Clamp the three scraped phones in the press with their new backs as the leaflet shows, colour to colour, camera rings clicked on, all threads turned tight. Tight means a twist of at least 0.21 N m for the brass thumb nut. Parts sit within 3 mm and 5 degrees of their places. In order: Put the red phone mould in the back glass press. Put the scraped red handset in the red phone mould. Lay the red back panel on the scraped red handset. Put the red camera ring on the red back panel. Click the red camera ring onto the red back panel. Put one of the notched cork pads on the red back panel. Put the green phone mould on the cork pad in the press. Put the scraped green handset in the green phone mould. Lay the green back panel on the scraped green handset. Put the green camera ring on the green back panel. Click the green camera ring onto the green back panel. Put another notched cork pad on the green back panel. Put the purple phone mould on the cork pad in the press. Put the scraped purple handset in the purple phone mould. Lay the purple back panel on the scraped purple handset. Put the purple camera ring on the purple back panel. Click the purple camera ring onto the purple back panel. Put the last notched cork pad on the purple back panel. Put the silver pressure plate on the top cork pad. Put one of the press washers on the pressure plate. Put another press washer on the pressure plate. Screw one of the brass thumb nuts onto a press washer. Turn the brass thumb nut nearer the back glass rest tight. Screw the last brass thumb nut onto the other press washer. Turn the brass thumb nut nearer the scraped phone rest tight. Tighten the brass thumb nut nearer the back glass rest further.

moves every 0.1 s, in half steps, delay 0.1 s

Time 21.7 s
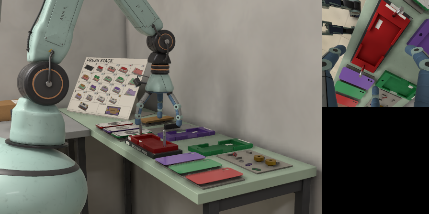C510 R497567575496600499588504547133t500426647i565537646m436537647e444442549

R461498567498530499500t500505500i492495500m509495500
R455500579498540499500t500504500i496498500m504497500
R451500589501548498500t500505500i497498500m504497500
R449500590501552498500t500500501i495497500m505497500
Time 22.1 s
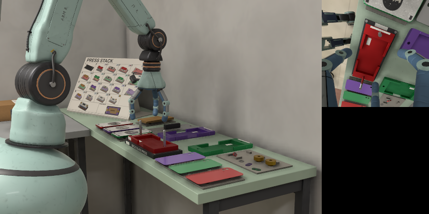C510 R489565589496600499597504526103t500439647i550529647m449529647e442442551

R449500588500552500500t500513500i477486497m524487497
R452500587500554500500t500503500i500499500m501500500
R450500586500556500500t500501499i506503500
R451500584501556498500
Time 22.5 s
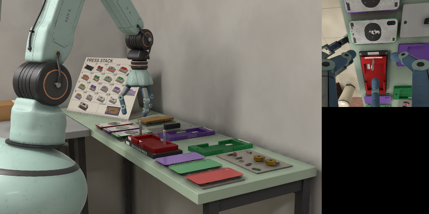C510 R478565609498600499599502487077t500448647i537521646m463522646e442444558

R451500582501554498500m495503500
R450504586502554501500
R449508588502554501500
R452520587501554498500
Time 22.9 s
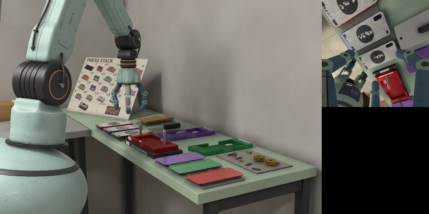C510 R467565628499600499585500448095t500444647i548528647m452528647e441447567

R453530583501552498500
R455544579502548501500
R459552573502540501500
R467546556503528499500
